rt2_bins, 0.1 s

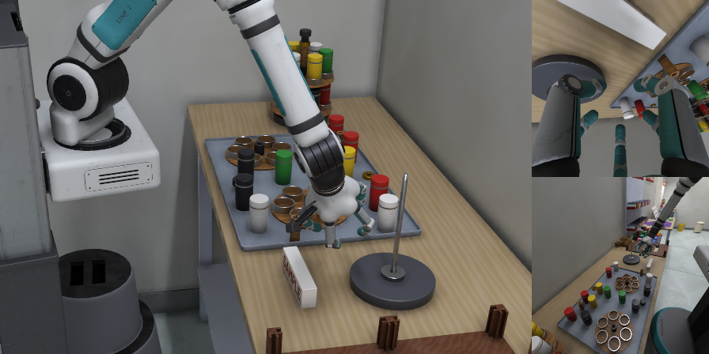R 494 -213 125, 41 37 -83, 47 69 55, 75, tips 0 -46 147, 43 -14 147, 27 37 147, -27 37 147, -43 -14 147. Base. Camera -131 -1327 873, 34 82 -46, 93 -37 3

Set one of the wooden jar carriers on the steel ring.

0 130 147 127 123 129 136 120 128 128 128 128 128 128 128 128 128 128 128 128 128 128 128 128 128 128
